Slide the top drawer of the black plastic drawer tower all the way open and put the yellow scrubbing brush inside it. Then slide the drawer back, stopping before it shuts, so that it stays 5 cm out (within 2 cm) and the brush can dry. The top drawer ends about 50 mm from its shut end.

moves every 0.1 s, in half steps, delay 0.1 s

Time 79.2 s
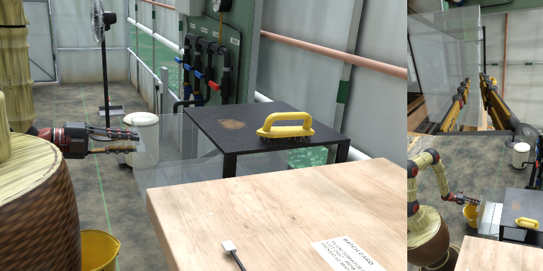C522 R447609505594514532513401504025e381495475

R431492471
R439490474
R446490476
R454490479499498499500
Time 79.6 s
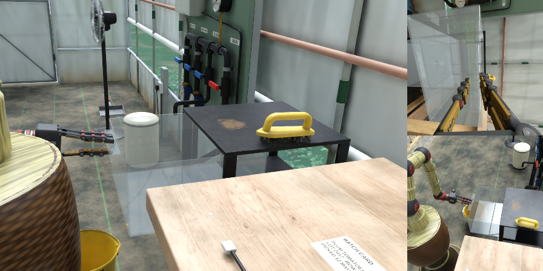C522 R433609500594514532514401504025e370495472

R463490482
R470490484
R477490486
R485490489
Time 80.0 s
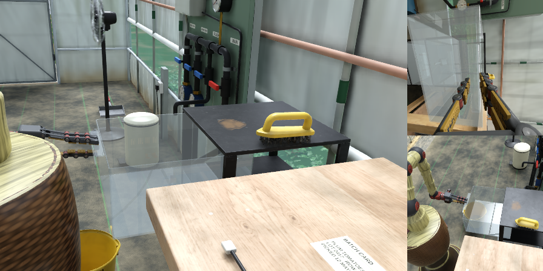C522 R425609497594514532514401504025e362495468

R492490491
hold
hold
R500496497500500500500
